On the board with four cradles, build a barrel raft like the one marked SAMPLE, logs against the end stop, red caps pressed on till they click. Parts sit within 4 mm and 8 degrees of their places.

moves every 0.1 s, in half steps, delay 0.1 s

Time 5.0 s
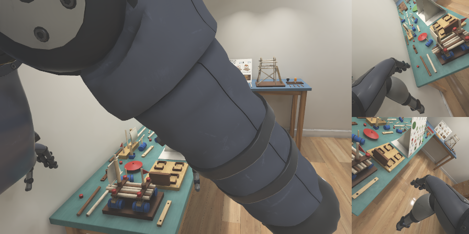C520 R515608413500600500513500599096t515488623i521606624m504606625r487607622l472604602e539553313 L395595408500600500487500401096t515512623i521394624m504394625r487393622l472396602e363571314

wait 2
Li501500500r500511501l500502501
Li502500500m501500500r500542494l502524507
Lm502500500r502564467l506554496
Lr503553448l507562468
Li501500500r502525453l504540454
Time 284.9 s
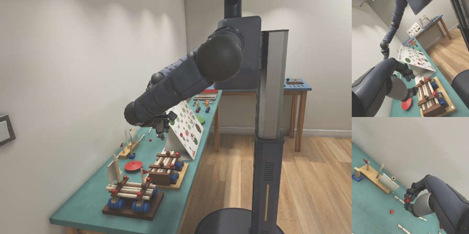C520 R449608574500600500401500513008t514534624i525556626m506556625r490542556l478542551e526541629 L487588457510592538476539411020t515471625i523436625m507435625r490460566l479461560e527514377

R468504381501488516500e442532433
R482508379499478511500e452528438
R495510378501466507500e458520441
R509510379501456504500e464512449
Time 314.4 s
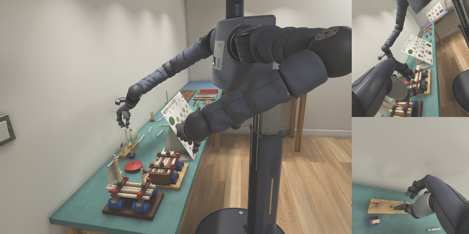C520 R428615553500600500421500561019t515530624i523563625m506564626r490540567l478539560e492550603 L514588428495592539512539409020t515471625i523436625m507435625r490460566l479461560e580514368

R503550497
R501550501t500504500i500497500m500495499
R500538500t500505500i500496500m500494499
R500522500i500496500m500494500
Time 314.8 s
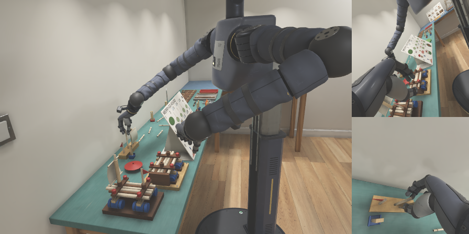C520 R428625552500600500421500561013t515533624i523561625m506560625r490540567l478539560e493555601 L514588428495592539512539409020t515471625i523436625m507435625r490460566l479461560e580514368

R500510500t500505500i500495500m500495500
Rt499504500i500495500m500496500
Rt499504500i500495500m500495500
Rt500505500i500495500m500495500
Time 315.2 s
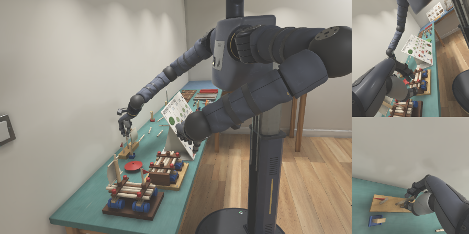C520 R428626552500600500421500561003t515537625i523556625m506555625r490540567l478539560e493555601 L514588428495592539512539409020t515471625i523436625m507435625r490460566l479461560e580514368

Rt500505500i500495500
Rt500502499i500499499m500500499r500500499l500500499
Rr500500498
Rl501501498
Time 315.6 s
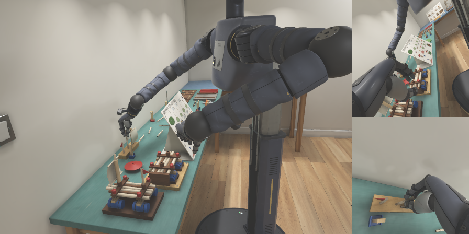C520 R428626552500600500421500561000t515539625i524554625m506553625r490540566l478539559e493555601 L514588428495592539512539409020t515471625i523436625m507435625r490460566l479461560e580514368

R501496501r500500498
R501480501m500499500e495486507
R500462500e492476512
R500444500t501502500
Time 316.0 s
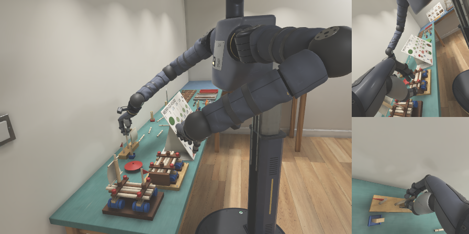C520 R428623552500600500421500561001t515539624i524555625m506554625r490540564l479540558e493554601 L514588428495592539512539409020t515471625i523436625m507435625r490460566l479461560e580514368

R504434496499498499500
R525428477499488499500
R550430454500476500500
R570434437500468500500
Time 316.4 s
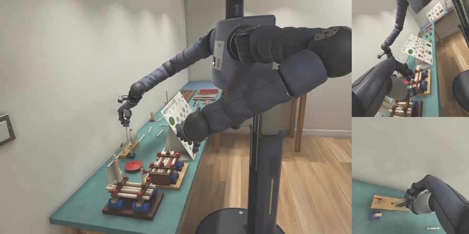C520 R434607547500600499415500553000t515539625i524555625m506553625r490540564l479540558e492548606 L514588428495592539512539409020t515471625i523436625m507435625r490460566l479461560e580514368

R580440428501462499500e493486501
R586454422501456499500t500502499e490488495
R589470420500450500500e491496490
R593486418500446500500e491506484
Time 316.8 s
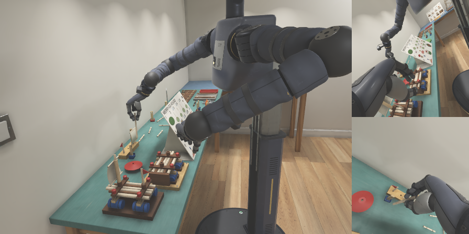C520 R453596530500600500403500523000t515539624i524555625m506553625r490540564l479540558e491546605 L514588428495592539512539409020t515471625i523436625m507435625r490460566l479461560e580514368

R595496417499442499500e490510474
R595500414500440497500
R594500416500442500500
R591500418500444500500
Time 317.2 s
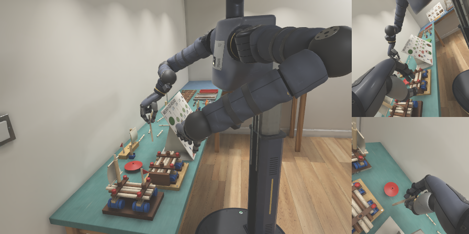C520 R471596514500600500401500484000t515539624i524555625m506553625r490540564l479540558e489548600 L514588428495592539512539409020t515471625i523436625m507435625r490460566l479461560e580514368

R583502425499448499500e483512454
R561508448499462499500
R534512469499478499500
R515510487499490499500
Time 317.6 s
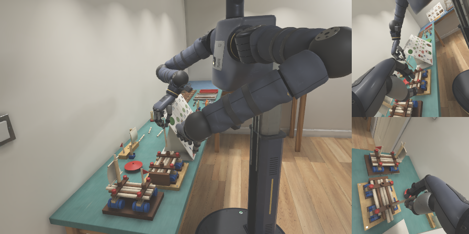C520 R487597500500600500413500451000t515539624i524555625m506553625r490540564l479540558e485552590 L514588428495592539512539409020t515471625i523436625m507435625r490460566l479461560e580514368

hold
hold
hold
R503512503503500506500
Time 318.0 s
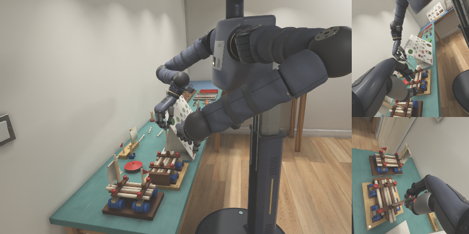C520 R488598499500600500414500450000t515539624i524555625m506553625r490540564l479540558e485552590 L514588428495592539512539409020t515471625i523436625m507435625r490460566l479461560e580514368

R504522504504500510500
R504520504502500509500
R500512503
hold
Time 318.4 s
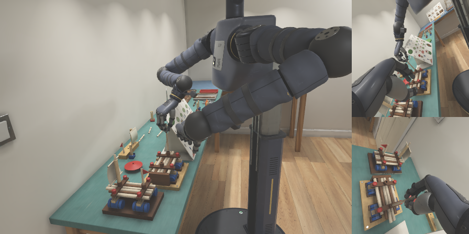C520 R488602500495600502414496449000t515539624i524555625m506553625r490540564l479540558e487555589 L514588428495592539512539409020t515471625i523436625m507435625r490460566l479461560e580514368

hold
hold
R500502500
R501504499
R503506500
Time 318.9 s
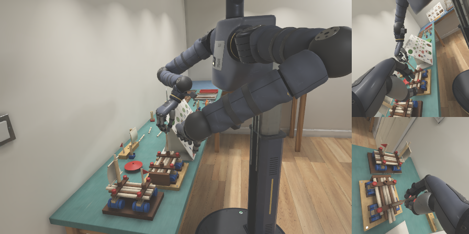C520 R488602500495600502414496449000t515539624i524555625m506553625r490540564l479540558e487555589 L514588428495592539512539409020t515471625i523436625m507435625r490460566l479461560e580514368

R501510501
R500512500
R500510500
R500506500
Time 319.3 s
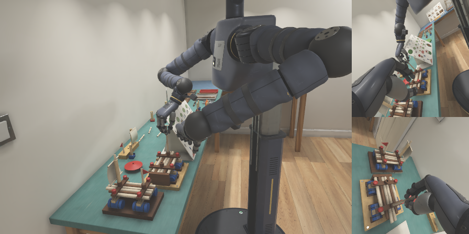C520 R488604500495600502414496449000t515539624i524555625m506553625r490540564l479540558e487556589 L514588428495592539512539409020t515471625i523436625m507435625r490460566l479461560e580514368

hold
hold
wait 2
R499510501
R499518501t499501500e501500501
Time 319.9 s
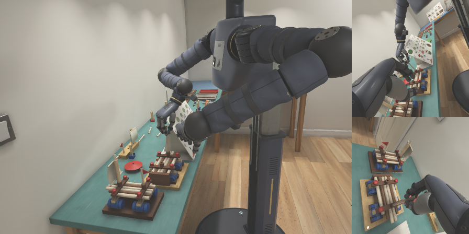C520 R488605500495600502414496449000t515539624i524555625m506553625r490540564l479540558e488556589 L514588428495592539512539409020t515471625i523436625m507435625r490460566l479461560e580514368

R500514500t500501500
Rt500499500i500501500m500501500
Rt500498500i500503500m500503500
Rt500496500i500504500m500504500
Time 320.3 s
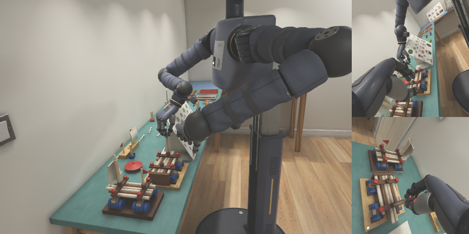C520 R488607500495600502414496449001t515538624i524555625m506554625r490540564l479540558e488556589 L514588428495592539512539409020t515471625i523436625m507435625r490460566l479461560e580514368

Rt500495500i500505500m500505500
Rt500495500i500504500m500506500r500500501l500500501
Rt500496500i500503500m500505500
Rr500500502
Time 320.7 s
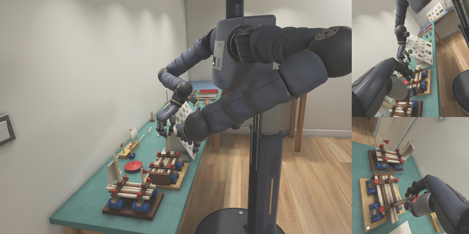C520 R488607500495600502414496449012t515533624i524561625m506560625r490540564l479540558e488556589 L514588428495592539512539409020t515471625i523436625m507435625r490460566l479461560e580514368

Rl500500501
hold
hold
hold
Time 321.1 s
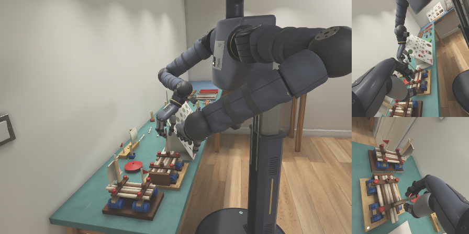C520 R488607500495600502414496449015t515532624i524562625m506562625r490540566l479539559e488556589 L514588428495592539512539409020t515471625i523436625m507435625r490460566l479461560e580514368

R501472501
R500444503t500499500i500502500m500501500
R481432512500504500500
R458432528499508499500e486452529
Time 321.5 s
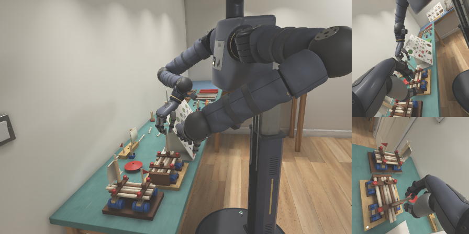C520 R488600500495600501414496450016t515531624i524562625m506563625r490540566l479540559e486553590 L514588428495592539512539409020t515471625i523436625m507435625r490460566l479461560e580514368

R428442546499512499500e494442554
R403460560500514497500e508444568
R393474567500518497500e518454567
R392484568499522499500e520460558
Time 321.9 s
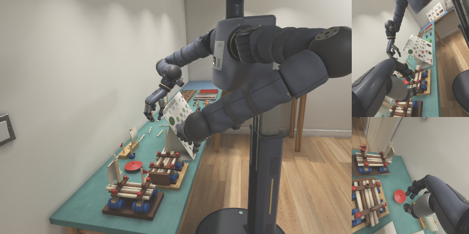C520 R470588511496600502409497459018t515531624i524564625m506563625r490540566l479540559e487541603 L514588428495592539512539409020t515471625i523436625m507435625r490460566l479461560e580514368

R393496567497524497500
R396510564497524497500
R406544558499522499500
R418578550500520500500
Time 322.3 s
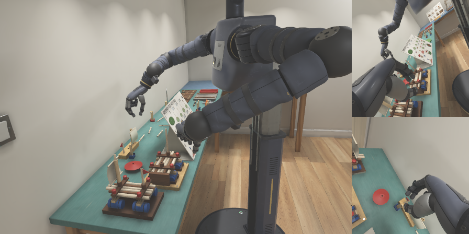C520 R447589526499600500403499476018t515531624i524564625m506563625r490540566l479540559e491538611 L514588428495592539512539409020t515471625i523436625m507435625r490460566l479461560e581514368

R431598543500518500500e507528493
R440606538500516500500e504532486
R447606534500514500500e502538479
R456602529500512500500e501540475
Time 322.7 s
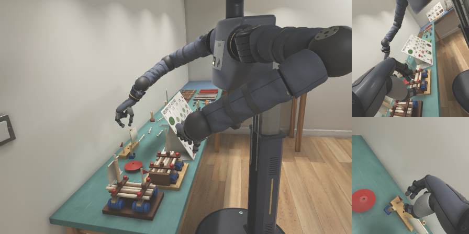C520 R432611535500600500401500489018t515531624i524564625m506563625r490540566l479540559e492544608 L514588428495592539512539409020t515471625i523436625m507435625r490460566l479461560e580514368

R465580521499510501500
R477556513499508501500
R488528505
hold
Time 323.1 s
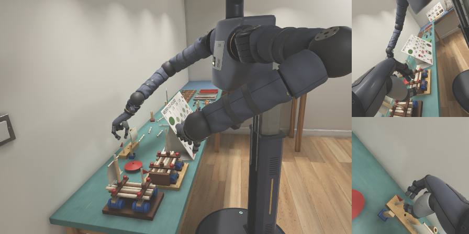C520 R424626540501600500400501496018t515531624i524564625m506563625r490540566l479540559e492550604 L514588428495592539512539409020t515471625i523436625m507435625r490460566l479461560e580514368

R501500499
hold
R500502500
R501512499501502501500
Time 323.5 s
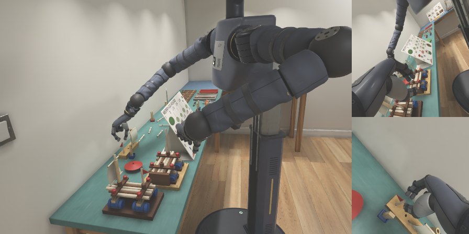C520 R424626540500600500400500496018t515531624i524564625m506563625r490540566l479540559e492550604 L514588428495592539512539409020t515471625i523436625m507435625r490460566l479461560e580514368

R504526499501504501500
R503546500500504500500
R500560500t500504500i500497500m500496500
R501546499t500505500i500496500m500495500
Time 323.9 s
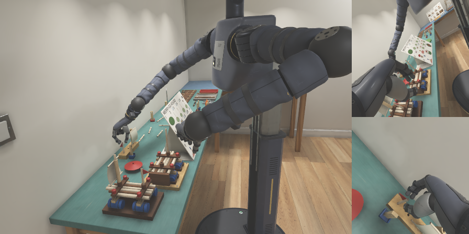C520 R425632540500600500400500498018t515531624i524564625m506563625r490540566l479540559e493553602 L514588428495592539512539409020t515471625i523436625m507435625r490460566l479461560e580514368

R500524500t500505500m500495500
R500508500t500505500i500496500m500495500
Rt500504500i500496500m500495500
R501500501t500504500i500496500m500495500
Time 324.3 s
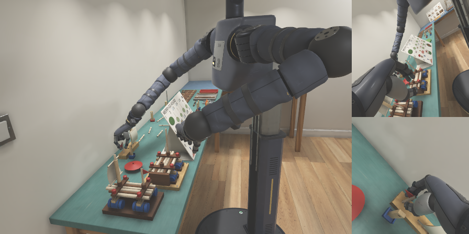C520 R425639539500600500400500498006t515537624i524559625m506557625r490540566l479540559e493557599 L514588428495592539512539409020t515471625i523436625m507435625r490460566l479461560e580514368

Rt500504500i500496500m500495500
Rt500505500i500496500m500496500
Rt500502499i499499500m500499499
R500500500m500501499r500500499l500500499
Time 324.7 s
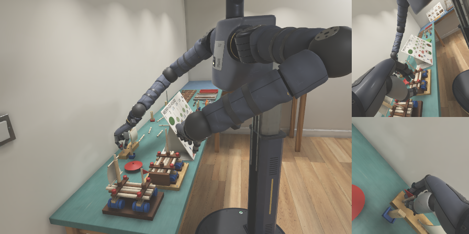C520 R425639539500600500400500498000t515540625i524556626m506552626r490540566l479540559e493557599 L514588428495592539512539409020t515471625i523436625m507435625r490460566l479461560e580514368

Rt501501499r500500498
R500498500
R500480500l500500499e494486505
R500460500r500500499e492476512
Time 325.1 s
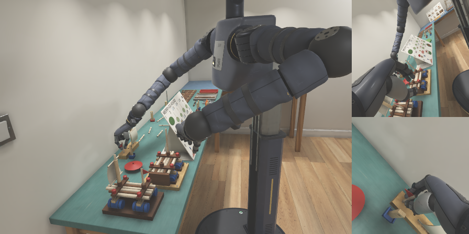C520 R425639539500600500400500498000t515540624i523557626m506553625r490540564l479540558e493555600 L514588428495592539512539409020t515471625i523436625m507435625r490460566l479461560e580514368

R500444500e493472519
R503434494
R509426471i500499499
R517422441
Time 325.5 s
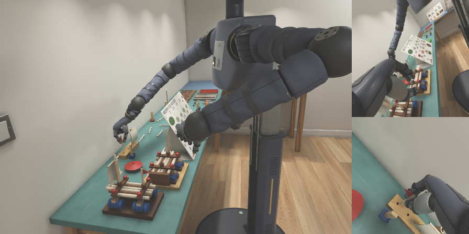C520 R425625538499600500400499498000t515540624i523557626m506553625r490540564l478540558e491550603 L514588428495592539512539409020t515471625i523436625m507435625r490460566l479461560e580514368

R525422418
R530426405499500499500t500501500e466486453
R533430400e463486444
R541438399e467494433
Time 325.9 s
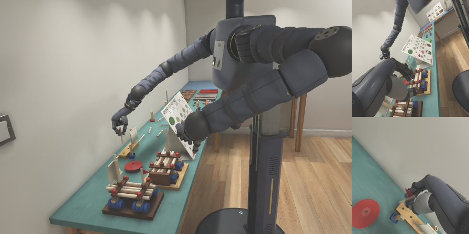C520 R431608520500600499400500498000t515540624i524557625m506553625r490540564l478540558e485547594 L514588428495592539512539409020t515471625i523436625m507435625r490460566l479461560e580514368

R552460396e473508425
R566482397499500499500e481516420
R581496405e491524424
R594502416499500501500e499528428
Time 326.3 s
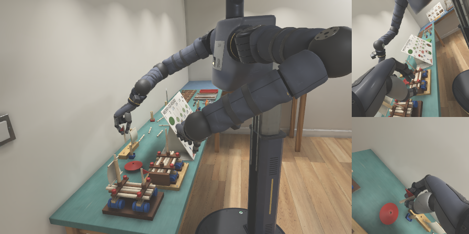C520 R444601497500600499400500498000t515540624i524557625m506553625r490540564l478540558e480550577 L514588428495592539512539409020t515471625i523436625m507435625r490460566l479461560e580514368

R604514430e509534435
R608520440497500500500e516538440
R606528450e520540442
R598530457e524538443
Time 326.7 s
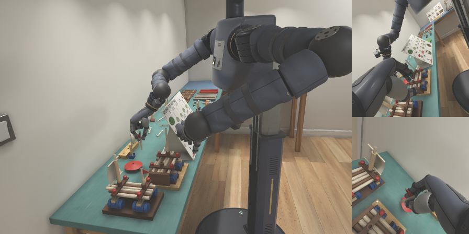C520 R467604482500600497400500498000t515540624i524557625m506553625r490540564l478540558e483558563 L514588428495592539512539409020t515471625i523436625m507435625r490460566l479461560e580514368

R575528467
R548526478
R522516491
R506504500499500499500
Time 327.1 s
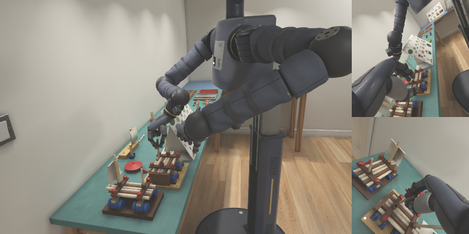C520 R481610475500600497400500498000t515540624i524557625m506553625r490540564l478540558e487564556 L514588428495592539512539409020t515471625i523436625m507435625r490460566l479461560e580514368

Rt499501499
hold
R500502500
R501512499503494500500t500501500
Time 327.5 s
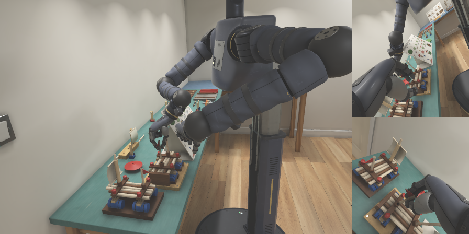C520 R482611476500600497400500498000t514540624i524557625m506553625r490540564l478540558e487564556 L514588428495592539512539409020t515471625i523436625m507435625r490460566l479461560e580514368

R501520499507490499500
R500518500506492500500
R500512500
Ri500498500
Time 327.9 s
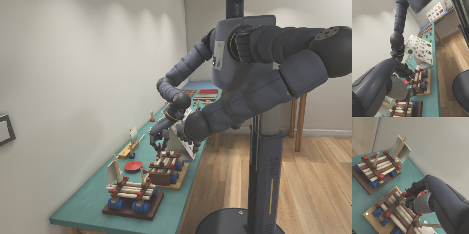C520 R482614476500600500400500493000t514540624i524557625m506553625r490540564l478540558e488564556 L514588428495592539512539409020t515471625i523436625m507435625r490460566l479461560e580514368

hold
hold
R500500500t501502499
R499502499
